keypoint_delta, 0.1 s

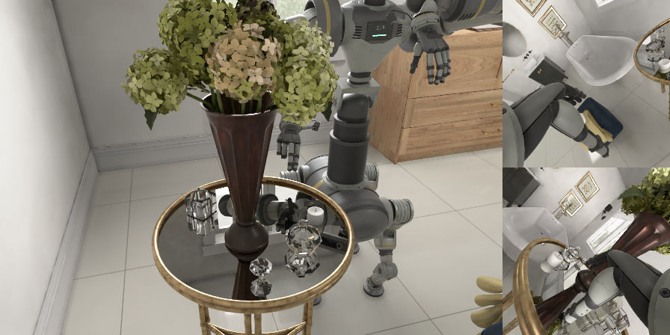R 99 504 905, -12 87 -48, -5 -49 -87, 81, tips 13 -11 103, 20 89 104, 5 90 105, -9 34 55, -18 33 50. L 439 275 973, 0 100 0, -15 0 99, 81, tips 13 10 103, 18 -89 104, 3 -90 105, -11 -90 102, -24 -88 86. Camera 1437, -1 48 87, 100 2 0

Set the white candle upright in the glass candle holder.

R506489480494497487479487495t500500500i500500500m500500500r500500500l500500500 L500500500
